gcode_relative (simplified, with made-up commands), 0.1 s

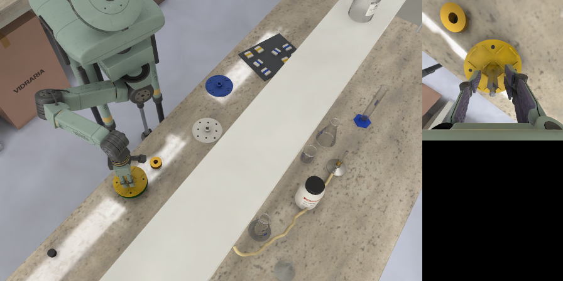R 541 -249 970, 0 0 -100, 87 -49 0, 48. Base. Camera 1183 -384 2219, -40 33 -86, 62 79 2

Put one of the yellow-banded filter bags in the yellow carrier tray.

G91 G1 X0.1 Y1.3 Z19.3
